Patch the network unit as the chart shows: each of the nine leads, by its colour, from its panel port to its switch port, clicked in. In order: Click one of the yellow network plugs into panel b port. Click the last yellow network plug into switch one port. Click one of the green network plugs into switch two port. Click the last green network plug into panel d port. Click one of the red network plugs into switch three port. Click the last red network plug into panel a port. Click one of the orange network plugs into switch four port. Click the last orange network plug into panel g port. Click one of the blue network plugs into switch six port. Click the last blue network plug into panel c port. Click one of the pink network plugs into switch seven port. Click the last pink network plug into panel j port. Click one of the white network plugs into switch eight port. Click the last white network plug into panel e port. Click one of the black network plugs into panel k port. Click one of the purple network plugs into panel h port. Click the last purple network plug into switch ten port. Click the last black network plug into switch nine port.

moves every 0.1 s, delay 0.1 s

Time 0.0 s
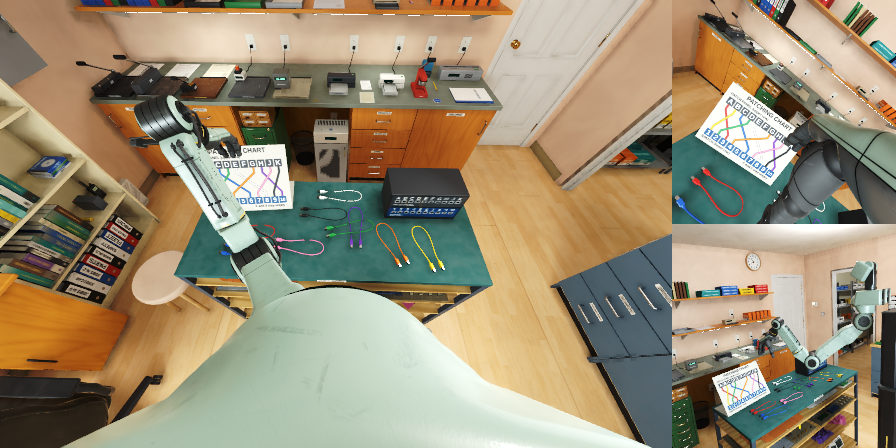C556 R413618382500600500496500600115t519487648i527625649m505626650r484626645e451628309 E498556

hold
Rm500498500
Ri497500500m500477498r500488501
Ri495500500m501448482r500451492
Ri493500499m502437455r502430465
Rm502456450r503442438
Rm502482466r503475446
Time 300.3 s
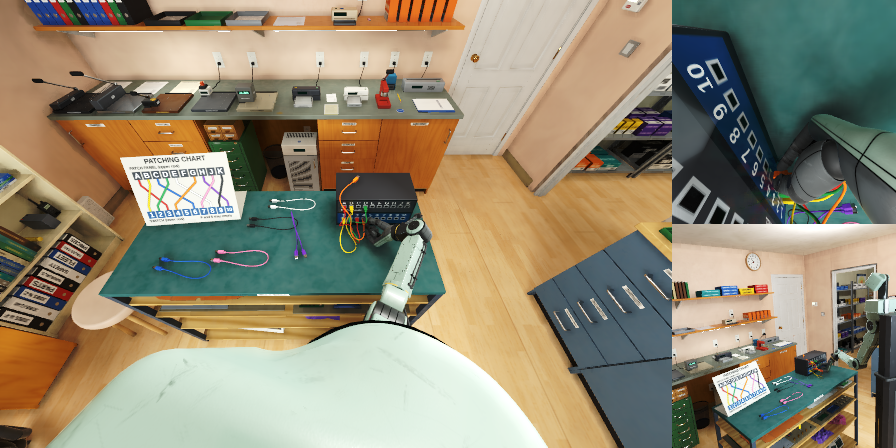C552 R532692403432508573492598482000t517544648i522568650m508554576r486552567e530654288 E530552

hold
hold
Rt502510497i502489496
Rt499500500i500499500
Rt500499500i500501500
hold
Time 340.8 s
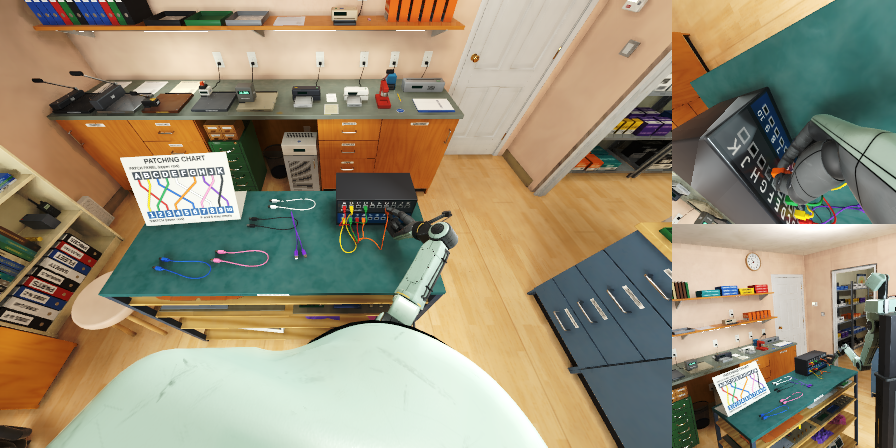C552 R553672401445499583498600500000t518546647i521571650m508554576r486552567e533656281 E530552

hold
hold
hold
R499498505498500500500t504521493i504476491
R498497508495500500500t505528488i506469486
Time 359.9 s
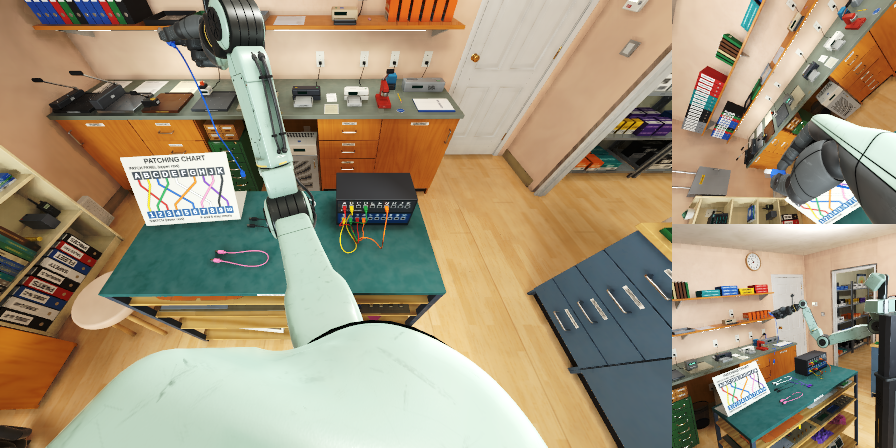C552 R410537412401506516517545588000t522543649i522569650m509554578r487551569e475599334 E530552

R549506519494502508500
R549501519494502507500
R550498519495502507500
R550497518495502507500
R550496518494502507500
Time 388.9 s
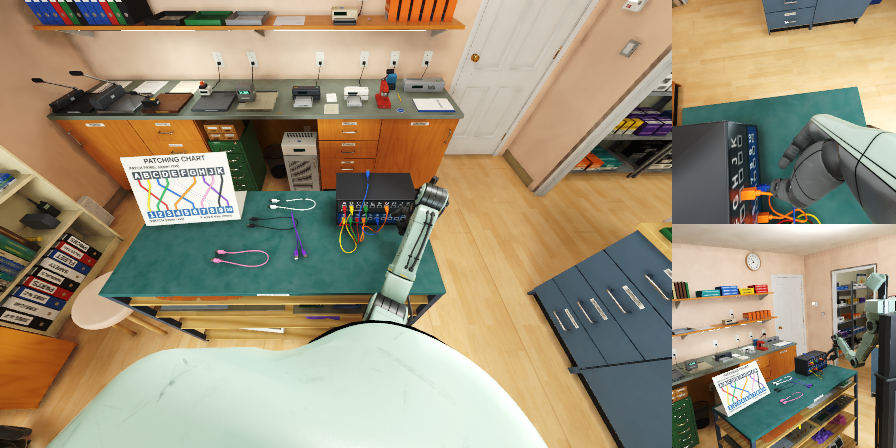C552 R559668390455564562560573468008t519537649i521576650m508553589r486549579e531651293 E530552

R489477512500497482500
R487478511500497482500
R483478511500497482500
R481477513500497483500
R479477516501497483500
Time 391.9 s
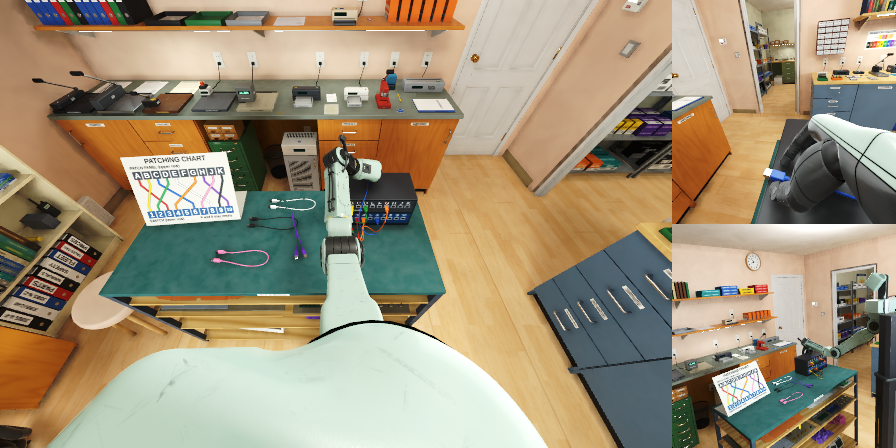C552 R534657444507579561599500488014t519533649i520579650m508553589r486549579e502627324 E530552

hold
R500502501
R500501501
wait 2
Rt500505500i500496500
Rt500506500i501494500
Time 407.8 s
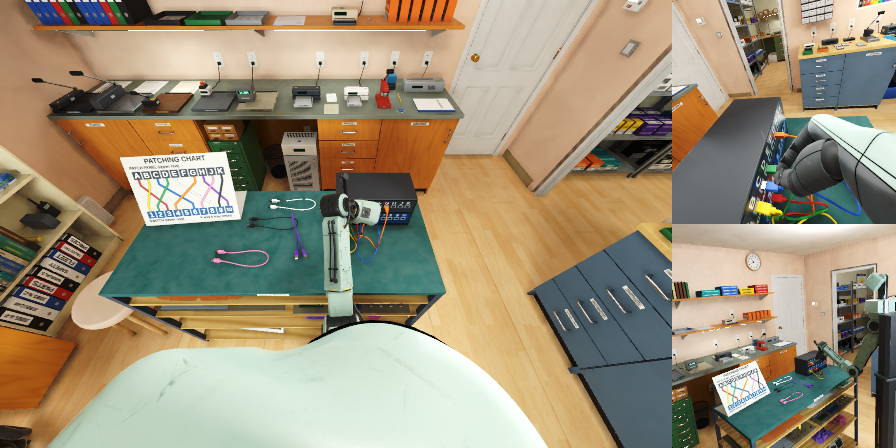C552 R525663397492574567597520489000t519550648i522565650m508552584r487548575e503659284 E530552

Ri501498499r500501498
Rm500501499
Rm500500501r500501500
Rt500502499m500500501
R503499498500500505500t500499500i499500500m500500502r500500501
R506497495500500511500t500492500i499506500m500500504r500499504
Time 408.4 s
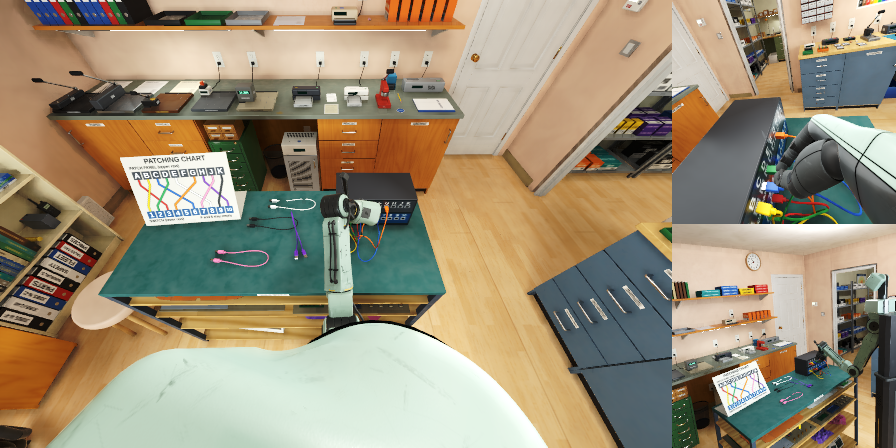C552 R525663397492573568597521489000t519550648i523566650m508553582r487550573e503659283 E530552

R508496494500501514500t500486500i498512500m500500507r500499506
R509496494500501515500t500486500i499512500m500500506r500499506
R508497494500501516500m500500503
R507499495499501516500m500500501
R506500497499500515500i499501500
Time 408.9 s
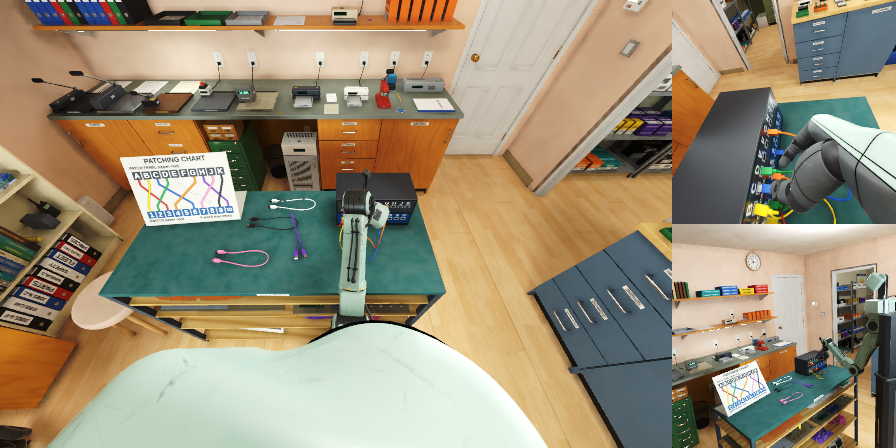C552 R529661394473568568587547487012t519534648i521578650m508552589r487548580e509658284 E530552

R506500497500500515500
R506501497500501515500
R506502497499501515500
R505502497499501515500
R505502497500501515500t500501500
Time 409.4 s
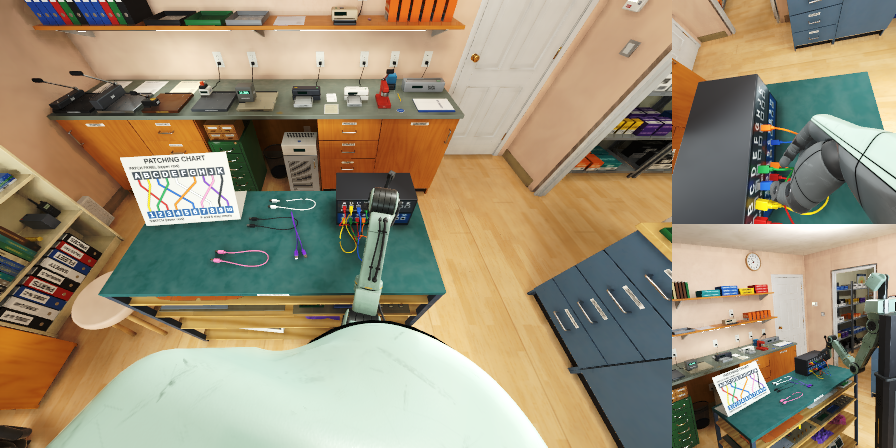C552 R531661392456558568570570485013t519534648i520579650m508552589r487548580e515657286 E530552

R506502497500500515500
R506502496500500516500
R505501497500501515500t500500501
R505502497499501515500
R505502497499501515500
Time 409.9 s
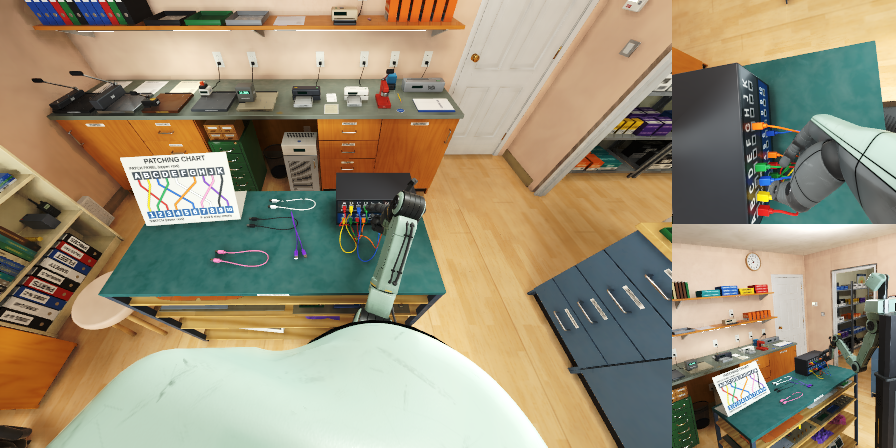C552 R533662391442543569546587484012t519534649i520579650m508552589r487548580e522657285 E530552

R505502497500501515500
R505502497500501515500
R505503496500500515500
R505503496500500515500
R505503497500501515500
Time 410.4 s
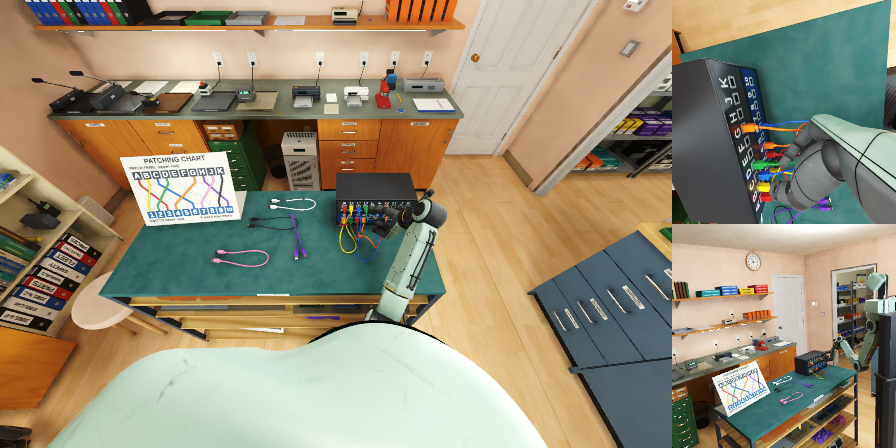C552 R536662389433525570518597483012t519534649i520579650m508552589r487548580e527656284 E530552

R502507500500501513500
R498514502500500510500
R496518503500500506500
R496517505
R496511504
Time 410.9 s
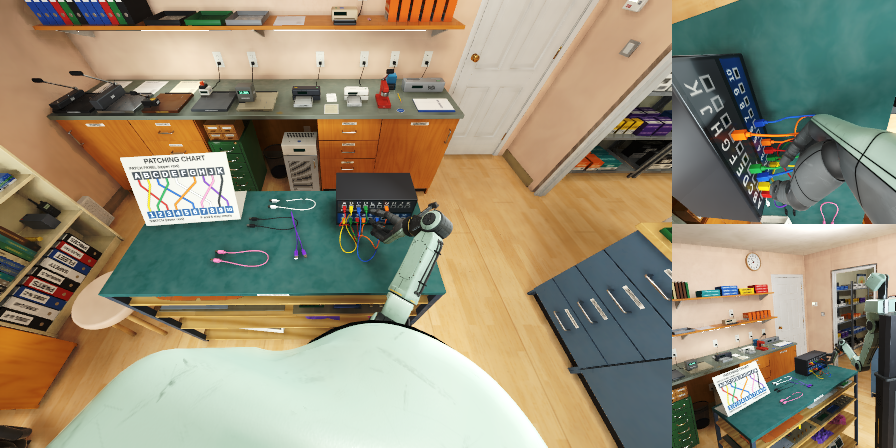C552 R535668390430512571499599483012t519534649i520579650m508552589r487548580e529657282 E530552

hold
hold
Ri500499500
hold
R500501500
R498504502
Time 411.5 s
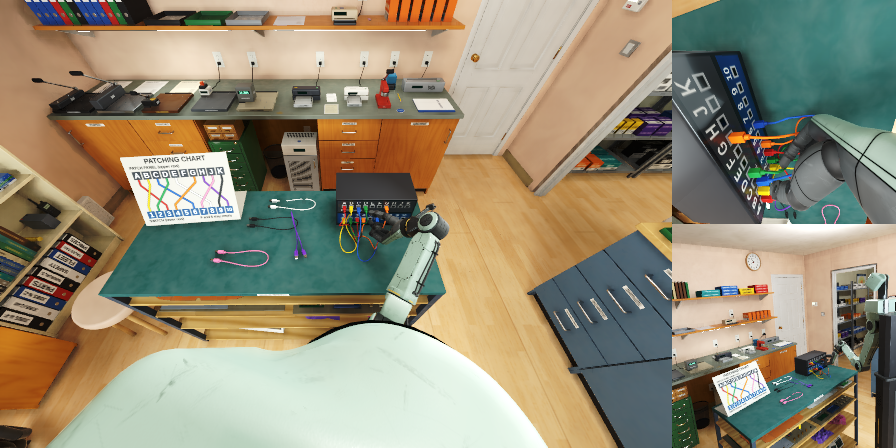C552 R535670390431512571500599483012t519534649i520578650m508552589r487548580e529657281 E530552

R495507505499500499500
R491506509
R487503514
R485502515
R485500515
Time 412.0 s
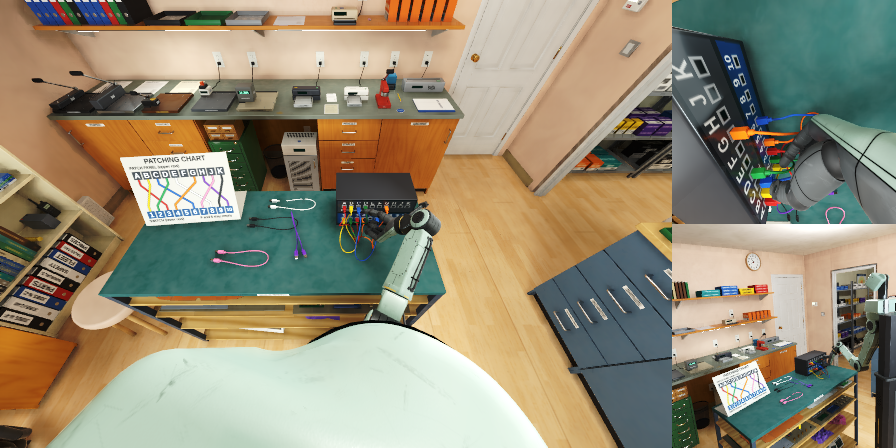C552 R530672395431513571501598482012t519534649i520578650m508552589r487548580e528656283 E530552

R487499513
R490499511
R494499507
hold
hold
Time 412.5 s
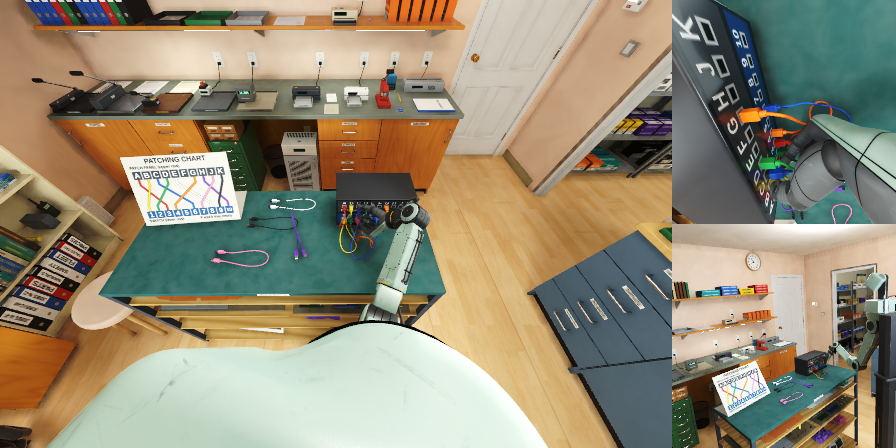C552 R524672401431513571501598482012t519534649i520578650m508553589r487548580e526655287 E530552

Rm499500501
Rt500502500
Ri500499500
R501499502500500501500t501507499i501494499m500500498r500500499
R501498502t500501500i500498500m501500500r500501500
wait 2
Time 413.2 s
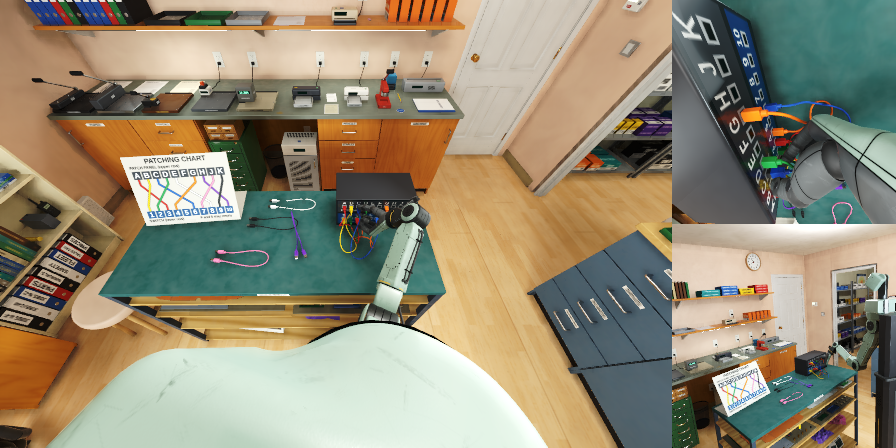C552 R524672401431513571500598482007t520538649i521575650m508553589r487549580e526655287 E530552

Rt500501500
Rt500505500i500496500r500499500
Ri501495500
Rt500505500i500499500
Rt500505500i500501500
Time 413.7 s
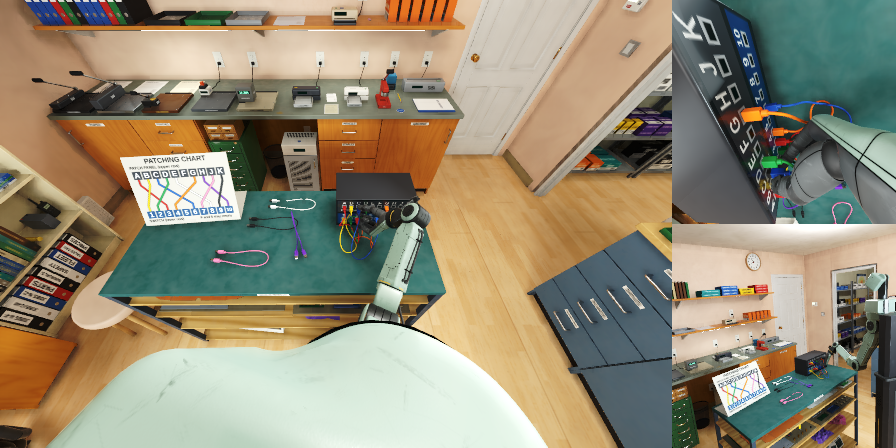C552 R524672401431513571500598482002t520541649i521573650m508553590r487548580e526655287 E530552

Rt500505500
Rt500505500
Rt500503499i500496499
Rt502515494i503483495m500500497r500501498
Rt503527488i505471489m500499496r500500496
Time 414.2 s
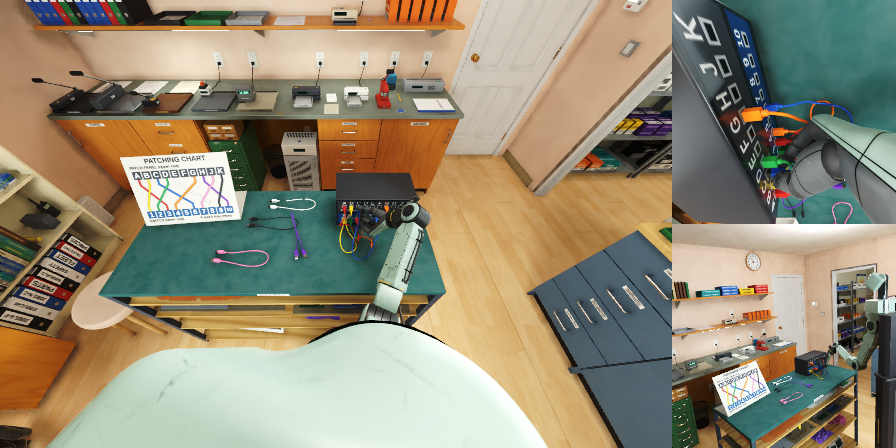C552 R525672401431513571500598482000t520546649i521574650m508553590r487548580e526655287 E530552

Rt504533485i506466485
Rm500500496r500500496
Rm500500496r500500497
Rt504532485m500500496r500500497
R500500500m500500496r500501497
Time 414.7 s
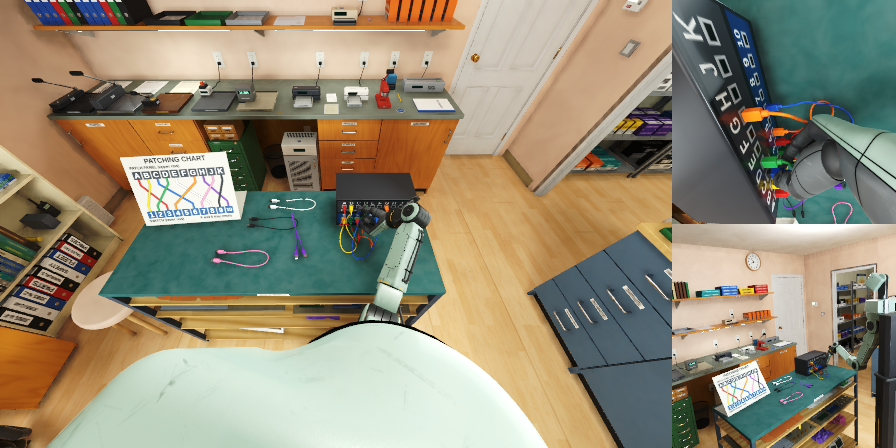C552 R525672401431513571500598482000t520548648i523572650m508553583r487548574e526655287 E530552

hold
Rm500500496r500501497
hold
R500499502498500500500m500501497r500501497
R499499504496500500500
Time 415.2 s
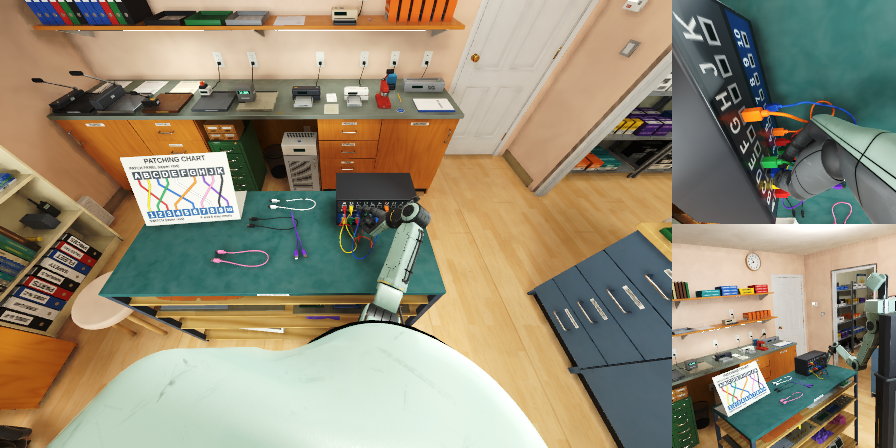C552 R525672401431513571500598482000t520548648i523572650m508553578r487550570e526655287 E530552

R499498506494500500500
R499497508494500500500m500500499r500501499
R497499509495504499500
R495500509495508499500
R496499509494503500500
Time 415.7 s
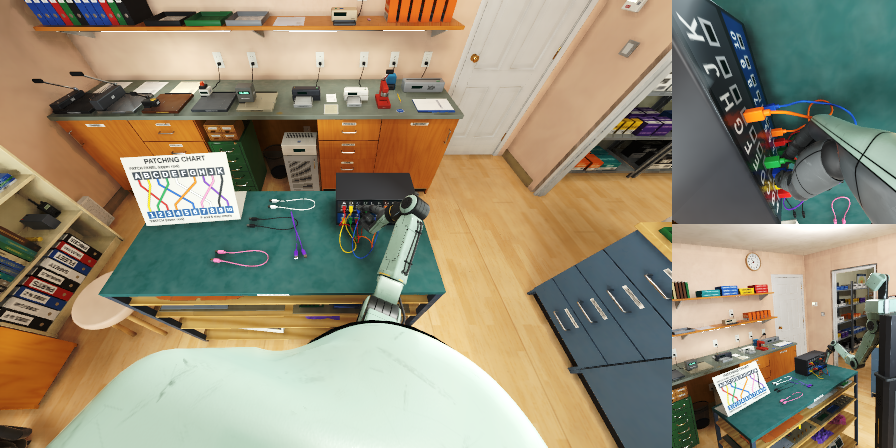C552 R524671403434520572499596472000t517549648i522573650m508554576r487551567e527652292 E530552

R499499511493495501500
R502498512495490501500
R503498511497490501500
R500499508500497500500
R496501506502505499500
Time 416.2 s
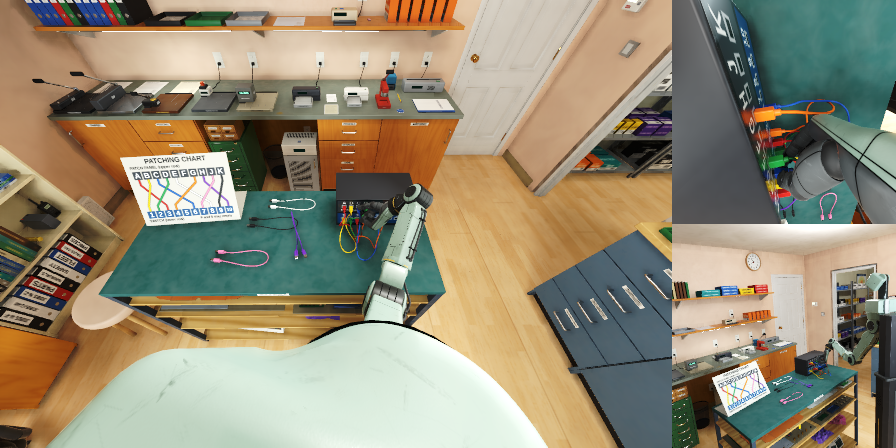C552 R525671404426526563500593462000t515551646i522574651m508554576r487551567e530646300 E530552

R493501505502509498500
R492501505502510497500
R495500506501503499500
R498500508500495501500
R501500509499491502500
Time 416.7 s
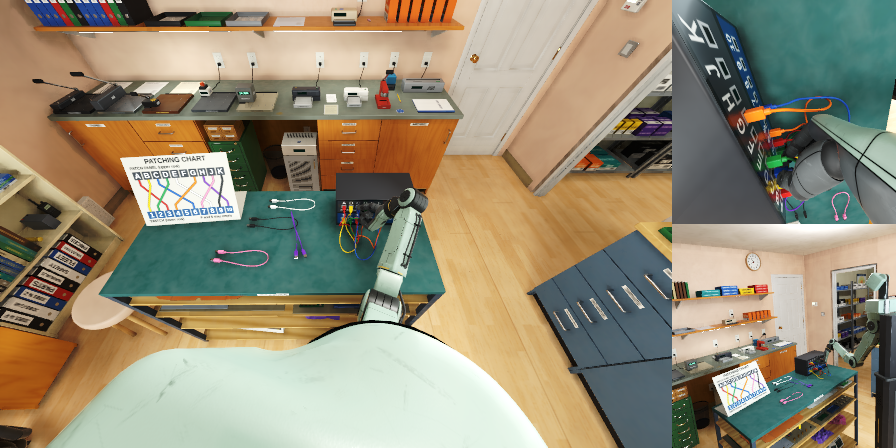C552 R524671404433526570499593464000t515551647i523574651m508554576r487551567e527650296 E530552

R502501509499490502500
R499501508500496500500
R496500506502505498500
R493500505503510497500
R492500505503510498500
